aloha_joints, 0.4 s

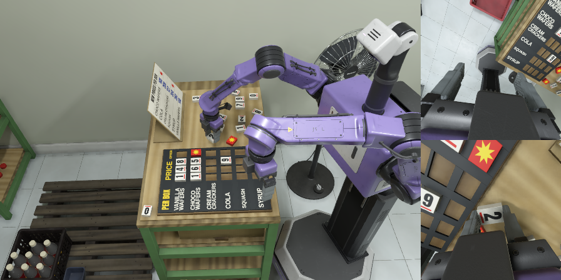R joints 132 -4 -28 105 50 -45 -62, 464 -403 73, 0 0 -100, 41 -91 0, 43. L joints 159 3 28 78 20 -102 58, 500 99 404, 0 0 -100, 0 -100 0, 94. Torso joints 787. Base. Camera 801 624 1262, -20 -63 -75, -93 35 -5
[2.779, 0.045, 0.486, 1.360, 0.350, -1.783, 1.020, 1.00, 2.310, -0.064, -0.494, 1.828, 0.875, -0.782, -1.085, 0.45, 0.787, 0.000, 0.000, 0.000]

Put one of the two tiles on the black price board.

[2.780, 0.045, 0.486, 1.361, 0.350, -1.782, 1.019, 1.00, 2.333, -0.213, -0.278, 1.738, 0.758, -0.824, -1.329, 0.35, 0.787, 0.000, 0.000, 0.000]
